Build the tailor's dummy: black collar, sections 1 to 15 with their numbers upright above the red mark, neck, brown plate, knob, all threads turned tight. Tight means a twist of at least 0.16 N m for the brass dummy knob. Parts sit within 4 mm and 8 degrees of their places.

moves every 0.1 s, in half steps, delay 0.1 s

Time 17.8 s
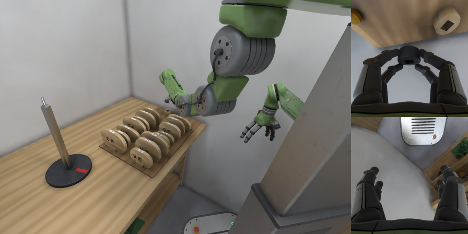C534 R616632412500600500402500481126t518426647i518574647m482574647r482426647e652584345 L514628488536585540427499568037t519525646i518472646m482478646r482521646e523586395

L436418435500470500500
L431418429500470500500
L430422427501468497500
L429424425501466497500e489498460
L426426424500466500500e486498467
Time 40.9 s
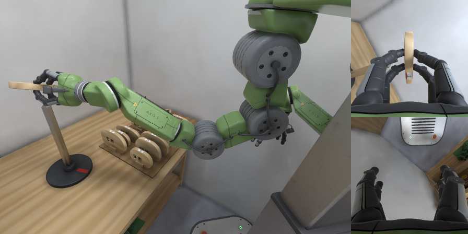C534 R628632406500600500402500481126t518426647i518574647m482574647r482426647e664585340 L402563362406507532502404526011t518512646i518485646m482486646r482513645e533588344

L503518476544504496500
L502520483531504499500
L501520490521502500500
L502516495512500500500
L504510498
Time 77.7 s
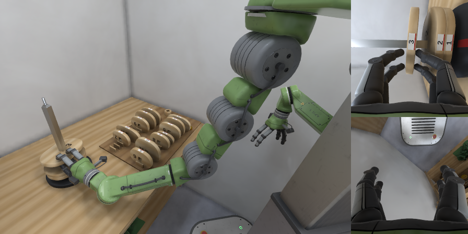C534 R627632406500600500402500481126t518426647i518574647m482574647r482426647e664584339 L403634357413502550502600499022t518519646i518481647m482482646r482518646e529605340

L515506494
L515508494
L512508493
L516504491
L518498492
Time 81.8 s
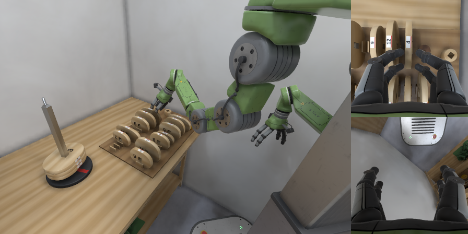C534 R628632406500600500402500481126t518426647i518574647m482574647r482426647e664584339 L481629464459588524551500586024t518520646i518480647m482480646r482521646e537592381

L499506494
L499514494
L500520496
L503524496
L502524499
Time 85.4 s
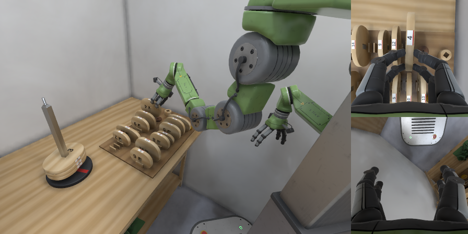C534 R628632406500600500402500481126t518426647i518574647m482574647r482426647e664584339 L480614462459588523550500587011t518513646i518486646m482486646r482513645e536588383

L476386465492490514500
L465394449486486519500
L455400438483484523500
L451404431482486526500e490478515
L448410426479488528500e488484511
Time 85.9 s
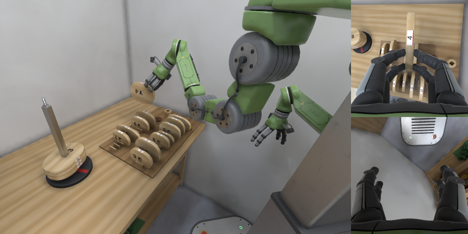C534 R628632406500600500402500481126t518426647i518574647m482574647r482426647e664584339 L468584447440580506537521590011t518513646i518486646m482486646r482513645e533580387

L445414421476490527500e487486509
Re500498500 L443420417473492526500e484492504
L440428417472496527500
L438436413469502526500
L434444409466508526500
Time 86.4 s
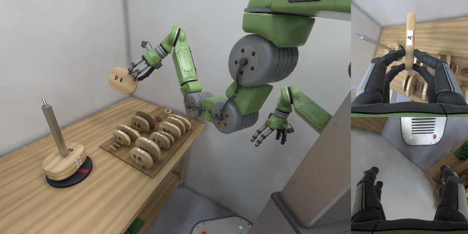C534 R628632406500600500402500481126t518426647i518574647m482574647r482426647e664584339 L454566426425565488528548583011t518513646i518486646m482486646r482513645e529579386

L427454410464512527500
L419462415465518528500
L409472422465524528500
L400480430464528527500
L396490432467532527500
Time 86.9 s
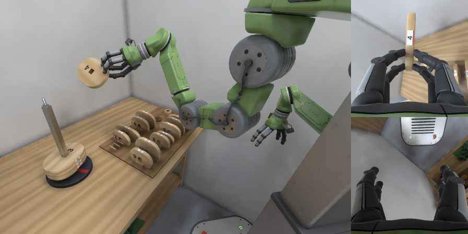C534 R628632406500600500402500481126t518426647i518574647m482574647r482426647e664584339 L430557405410541486526577558011t518513646i518486646m482486646r482513645e524586375

L399498428471536525500
L407504419472538524500
L422508408475540525500
L440514400476544527500
L463516395478546526500
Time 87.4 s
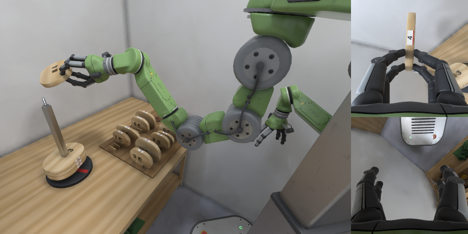C534 R627632406500600500402500481126t518426647i518574647m482574647r482426647e664584339 L406558383403520513523594526011t518513646i518486646m482486646r482513645e524594355

L482518398481546527500
L493518405485544527500
L497522417486542524500
L496522431488542523500
L496522447489536522500t500473485i500539476m500536479r500466480
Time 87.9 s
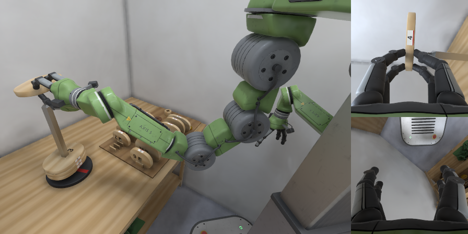C534 R628632406500600500402500481126t518426647i518574647m482574647r482426647e664584339 L403564361413505549508600504011t518513646i518486646m482486646r482513645e525598341

L499522464493526516500
L501520481496516509500
L503514494
L504508500
hold
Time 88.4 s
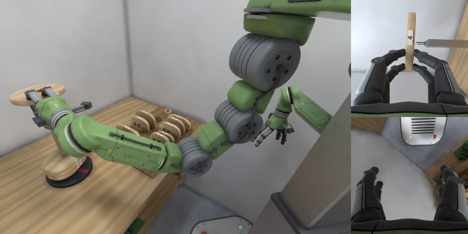C534 R628632406500600500402500481126t518426647i518574647m482574647r482426647e664584339 L403569355420501560500600499011t518513646i518486646m482486646r482513645e522598337

hold
hold
hold
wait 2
L504498503
L504498503
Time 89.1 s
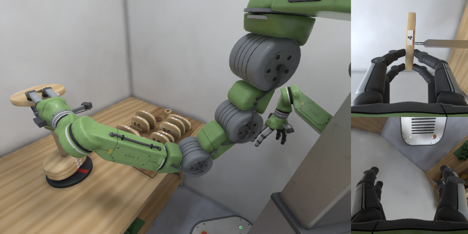C534 R627632406500600500402500481126t518426647i518574647m482574647r482426647e664584339 L403569355420501560501600499011t518513646i518486646m482486646r482513645e522598337

hold
hold
L503502501500502500500
L503506501
L501516502499502498500
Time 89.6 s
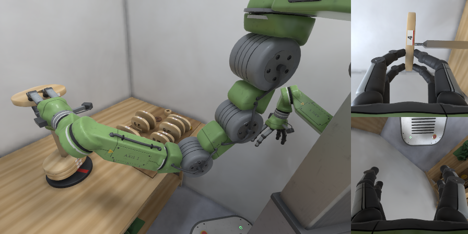C534 R628632406500600500402500481126t518426647i518574647m482574647r482426647e664584339 L403570356420501560501600499011t518513646i518486646m482486646r482513645e522598337

L501524502
L501528502500502500500
L503528501
L502526499500500500500
L502526499
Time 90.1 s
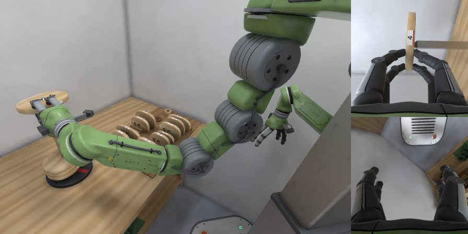C534 R628632406500600500402500481126t518426647i518574647m482574647r482426647e664584339 L403579356421502561502600499011t518513646i518486646m482486646r482513645e523599337

L503534501
L503550501
L503574501
L503590501
L503598501
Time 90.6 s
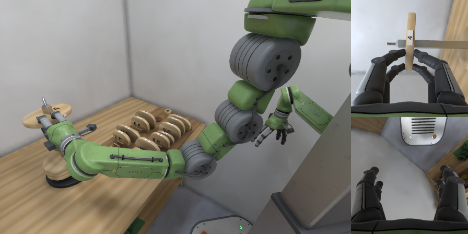C534 R627632406500600500402500481126t518426647i518574647m482574647r482426647e664584339 L403598356421502561502600499011t518513646i518486646m482486646r482513645e526602338

L504598503
L504600503
L503598501
L503586501
L503570501
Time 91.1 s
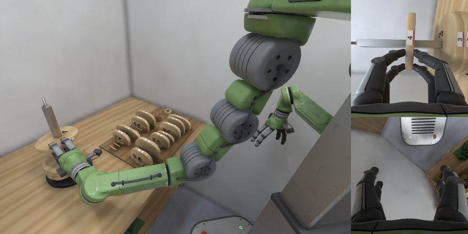C534 R628632406500600500402500481126t518426647i518574647m482574647r482426647e664584339 L403622356421502561502600499011t518513646i518486646m482486646r482513645e525603337

L502546504t500472484i500539475r500466481
L501524502
hold
L504500503
hold
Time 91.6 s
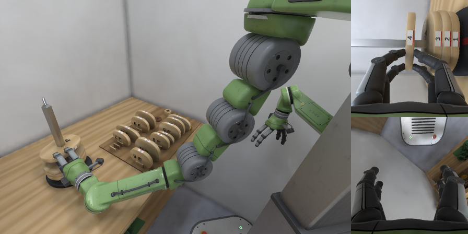C534 R628632406500600500402500481126t518426647i518574647m482574647r482426647e664584339 L403629356421502561502600499011t518513646i518486646m482486646r482513646e523603337

hold
Lt500478489i500531483m500528486r500474487
Lt500492497i500512496m500510497r500490497
Lt500501500i500499500m500499500r500500501
Lt500501500r500501500
Lt500501499i500499499m500499499r500501499
Lt500502499i500499499m500499499r500502499
Li500499500m500499500
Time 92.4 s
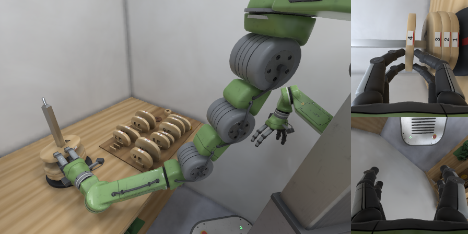C534 R628632406500600500402500481126t518426647i518574647m482574647r482426647e664584339 L403629356421502561502600499016t518516646i518484646m482483646r482516646e523603337

Lt500501500i500499500
hold
L504498498m500501500
L504502498
L505506497
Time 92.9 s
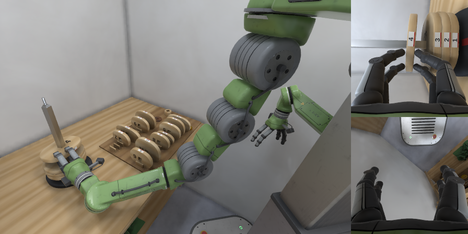C534 R628632406500600500402500481126t518426647i518574647m482574647r482426647e664584339 L403629356421502561502600499019t518518646i518483646m482483646r482517646e523603337

L508508493
L511510491
L512510493
L514508492
L516504491
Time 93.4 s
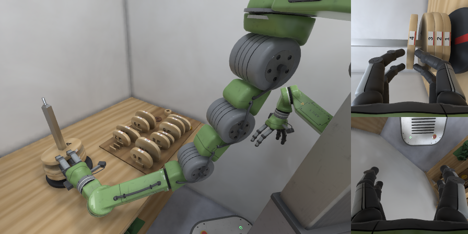C534 R628632406500600500402500481126t518426647i518574647m482574647r482426647e664584339 L406632354421502561502600499019t518518646i518483646m482483646r482517646e524604336

L519494489497500499500
L525482491497502499500i500499500
L539472501491506500500t500501500m500499500r500501500
L554468516484510500500r500501501
L569470537475514500500t500501501m500498501r500502501
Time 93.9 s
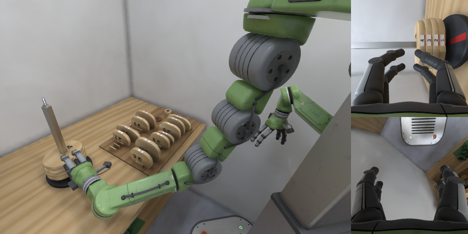C534 R628632406500600500402500481126t518426647i518574647m482574647r482426647e664584339 L414628354423508564503600491020t518518646i518482646m482482646r482518646e534606338

L580474554466518500500
L588478568460522502500
L592480575459524500500
L589482579457526501500
L583486580454528500500
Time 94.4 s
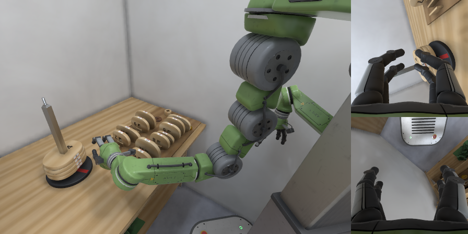C534 R628632406500600500402500481126t518426647i518574647m482574647r482426647e664584339 L438623372436533570498590456021t518519647i518482646m482481647r482519647e553607345

L565490585454528500500
L546492591456526499500
L527494599456526499500
L518498607456526499500
L525500612461524499500
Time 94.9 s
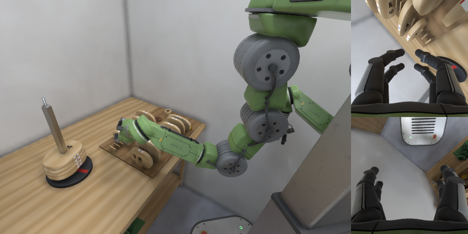C534 R628632406500600500402500481126t518426647i518574647m482574647r482426647e664584339 L449622398452562562484564425021t518519647i518482646m482481647r482519647e552605345

L539502611463522500500
L556502606466520500500
L573502599468518500500
L588504589470516499500
L597506577471518498500
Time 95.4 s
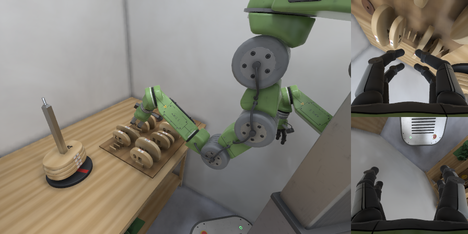C534 R628632406500600500402500481126t518426647i518574647m482574647r482426647e664584339 L466623425462580546470537412021t518519647i518482646m482481647r482519647e545603352

L606508563470518499500
L612510550470518499500
L618512528470518499500
L618514508471518498500
L606514489474516498500
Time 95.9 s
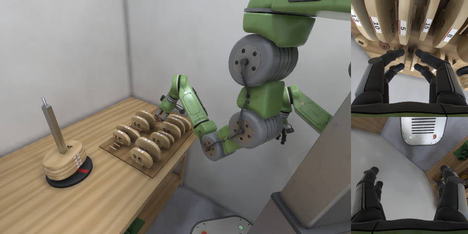C534 R628632406500600500402500481126t518426647i518574647m482574647r482426647e664584339 L496627436468591527456512411021t518519647i518482646m482481647r482519647e548601356

L589512478476514497500
L564510479483510498500
L540508485489506497500
L518504492
hold
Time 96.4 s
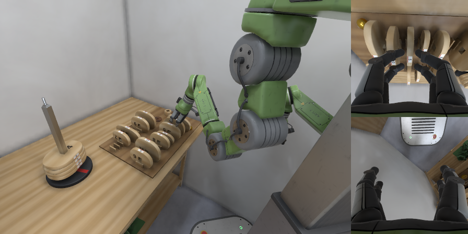C534 R628632406500600500402500481126t518426647i518574647m482574647r482426647e664584339 L511629432470594517450500413021t518519647i518482646m482481647r482519647e551600354

hold
hold
hold
L501500497
L499502498
hold
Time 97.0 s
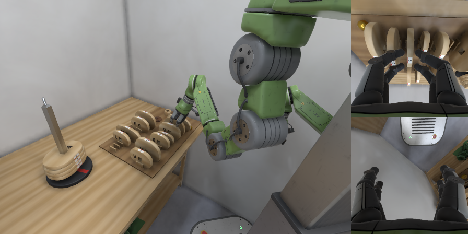C534 R628632406500600500402500481126t518426647i518574647m482574647r482426647e664584339 L511629432471594517450500414021t518519647i518482646m482481647r482519647e551600353

L499500498
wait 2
L501502497
L502506495
L501512493501502502500
L500518496
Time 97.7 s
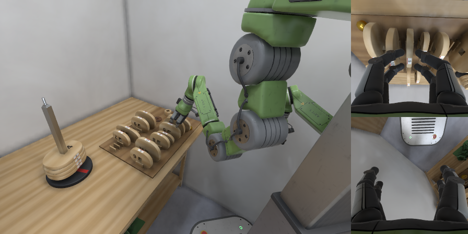C534 R628632406500600500402500481126t518426647i518574647m482574647r482426647e664584339 L511631431471594517449500414021t518519647i518482646m482481647r482519647e551600352

L499522498
L499524498
L499522498
L502522499
L502516499
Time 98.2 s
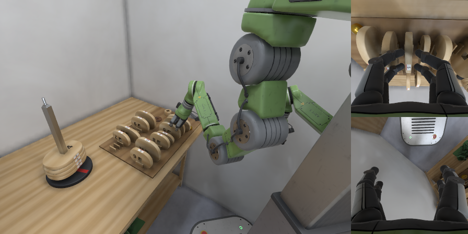C534 R628632406500600500402500481126t518426647i518574647m482574647r482426647e664584339 L511637431470594517449500414021t518519647i518482646m482481647r482519647e552602350

L502510499
hold
L499502498
L499500498
hold
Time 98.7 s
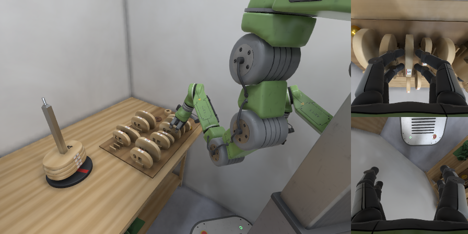C534 R628632406500600500402500481126t518426647i518574647m482574647r482426647e664584339 L511639431470594517449500414021t518519647i518482646m482481647r482519647e552602350

Lt500496500i500502501m500503500r500497500
Lt500494500i500504501m500505500r500495500
Lt500494500i500505500m500505500r500495500
Lt500499500i500506500m500502500r500495500
Lt500494498i500509497m500508497r500492497
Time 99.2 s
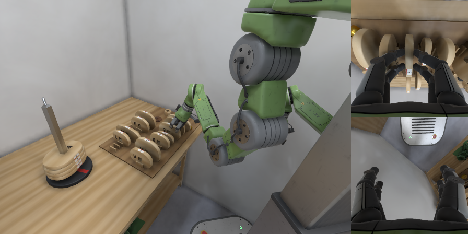C534 R628632406500600500402500481126t518426647i518574647m482574647r482426647e664584339 L511639431470594517449500414015t518515647i518484648m482484647r482515647e552602350

Lt500483492i500524489m500524489r500478489
Lt500473485i500535479m500536479r500466479
Lt500472484i500538476m500538476r500463477
Li500538476
L502490499r500464478
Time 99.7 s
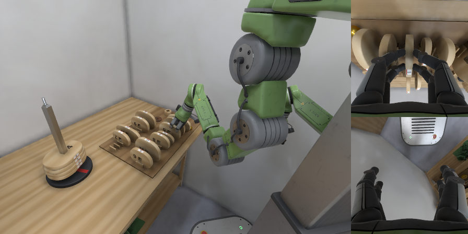C534 R628632406500600500402500481126t518426647i518574647m482574647r482426647e664584339 L511639431470594517449500414011t518513646i518486647m482486646r482513646e552602350

L502480499
L499460498500498500500
L499438498
L500414500
L500400500500496500500
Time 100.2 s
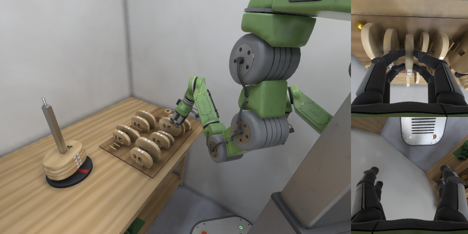C534 R628632406500600500402500481126t518426647i518574647m482574647r482426647e664584339 L511626431470594517450500414011t518513646i518486646m482486646r482513646e551599353

L493402499503488501500
L486414499505478502500
L478434498508464502500
L471450498510454506500
L467460498510448506500
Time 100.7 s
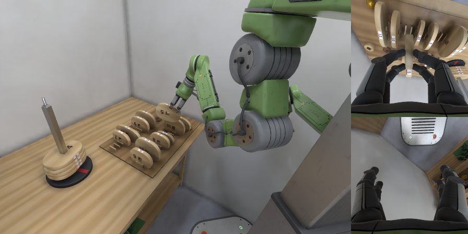C534 R628632406500600500402500481126t518426647i518574647m482574647r482426647e664584339 L506605431464592514473505404011t518513646i518486646m482486646r482513646e548589360

L464466497512446505500
L464468497513444507500
L465468494514446508500
L466466492516446509500
L466468489517446511500
